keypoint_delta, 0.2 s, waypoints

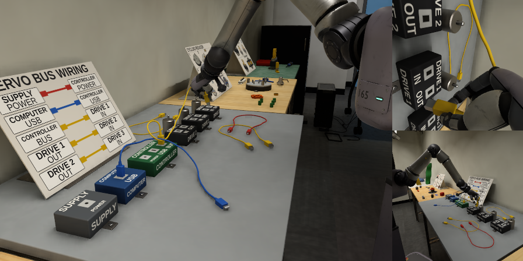R 32 255 1169, 32 71 63, -95 21 25, 4, tips 12 26 104, 13 49 105, 5 38 52, -8 36 47. Base. Camera 1209, 0 31 95, 100 0 0

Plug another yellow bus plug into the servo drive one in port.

R488511511478509503487500503t503522492i505478490m500500500r500499501 B500500500
